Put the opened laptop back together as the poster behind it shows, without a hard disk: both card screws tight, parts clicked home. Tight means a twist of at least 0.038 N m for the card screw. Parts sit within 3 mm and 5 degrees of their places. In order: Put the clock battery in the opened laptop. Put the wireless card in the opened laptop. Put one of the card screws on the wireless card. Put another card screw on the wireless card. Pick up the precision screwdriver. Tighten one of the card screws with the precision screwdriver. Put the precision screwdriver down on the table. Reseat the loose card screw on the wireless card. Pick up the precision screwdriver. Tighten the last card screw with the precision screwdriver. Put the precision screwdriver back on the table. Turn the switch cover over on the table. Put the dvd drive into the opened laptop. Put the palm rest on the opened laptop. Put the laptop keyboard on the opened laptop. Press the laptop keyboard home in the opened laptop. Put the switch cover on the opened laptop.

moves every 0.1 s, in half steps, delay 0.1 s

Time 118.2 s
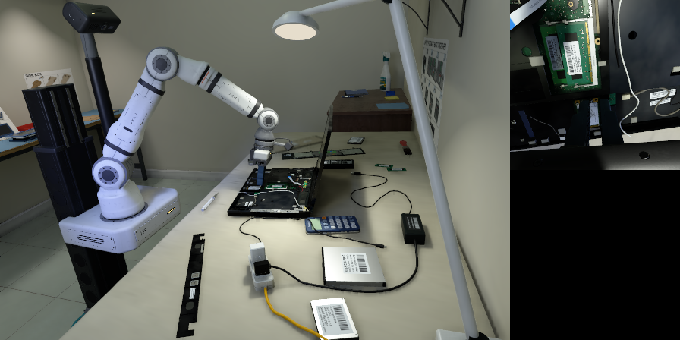C520 R495616526479598497478492403011e430506524

R504498506514502508500
hold
R500498500500500500496
hold
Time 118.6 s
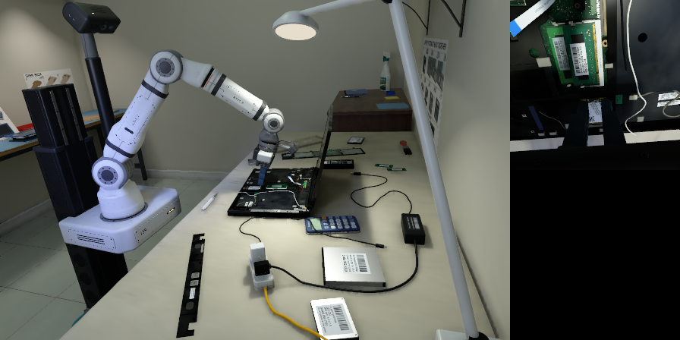C520 R496616527475597506477500403014e433509521

hold
hold
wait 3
R495504502
R489506502
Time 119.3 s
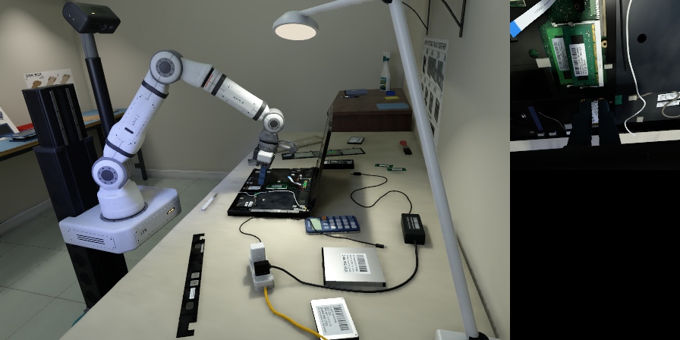C520 R496616527475597506477500403007e433509521

R486508503
R485508505
R488508504
R495508502
